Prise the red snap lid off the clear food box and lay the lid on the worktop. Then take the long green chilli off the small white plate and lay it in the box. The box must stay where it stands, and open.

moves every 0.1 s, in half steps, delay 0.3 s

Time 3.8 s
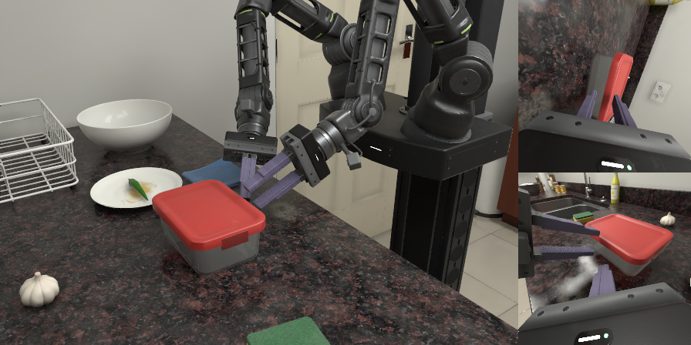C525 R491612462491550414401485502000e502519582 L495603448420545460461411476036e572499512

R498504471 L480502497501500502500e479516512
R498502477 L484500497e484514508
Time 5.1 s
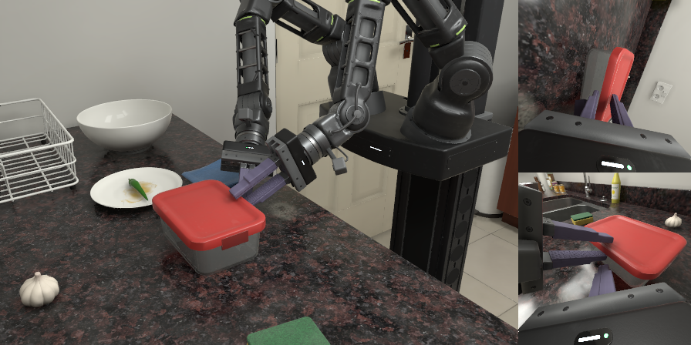C525 R490614453491550414401485502000e502524575 L488604446420545460462411475022e566503515

R502500487
R500502477
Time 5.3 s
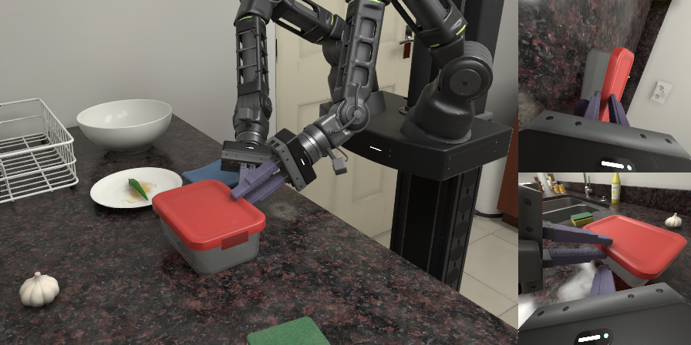C525 R490614453491550414401485502000e503524575 L488604446420545460462411476019e566503515

R498500477
R494498483
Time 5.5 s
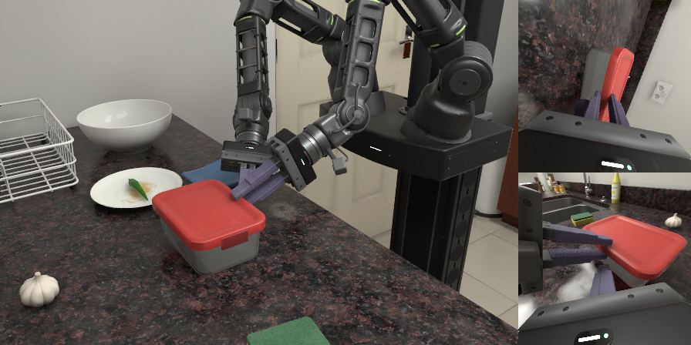C525 R490614453491550414401485502000e503524575 L488604446420545460462411476019e566503515

R495500491 L502494499e498502505
R495502498 L501492504e498500511
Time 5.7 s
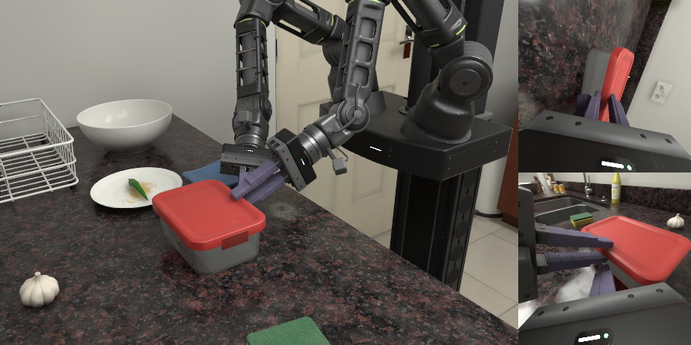C525 R490614450491550414401485501000e503525573 L488604446420545460462411476019e566503515

R497504499 L504488505e499500515
R498506501500500500500 L504492505e495502517
